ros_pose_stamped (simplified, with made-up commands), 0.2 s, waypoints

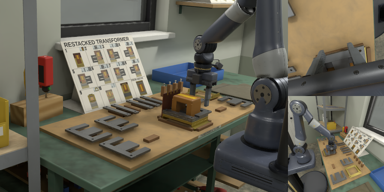R 369 -71 954, -1 1 -100, -100 -1 1, 54. Base. Camera -356 1169 1375, 60 -75 -28, -77 -64 6
pose: {position: {x: 0.3689, y: -0.0715, z: 0.9536}, orientation: {x: -0.710, y: 0.704, z: 0.005, w: 0.001}}
gripper: {position: 0.0537}
base: {forward: 0.0000, left: 0.0000, turn_left: 0.000}

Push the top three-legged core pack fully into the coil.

pose: {position: {x: 0.3694, y: -0.0733, z: 0.9303}, orientation: {x: -0.710, y: 0.704, z: 0.004, w: -0.001}}
